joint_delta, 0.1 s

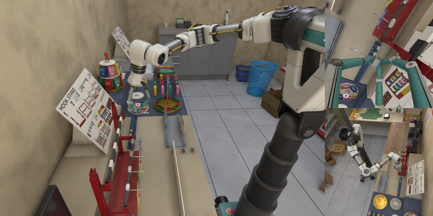R joints 70 48 -79 104 67 -83 55, 625 -237 248, 18 0 -98, 98 0 18, 6, tips 0 -18 198, 5 3 199, -3 3 199. Torso joints 523. Base. Camera 531 526 760, -5 -83 -55, -100 6 0

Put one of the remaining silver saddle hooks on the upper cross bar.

R544443506495528449541511t500519493i477486488m524485487
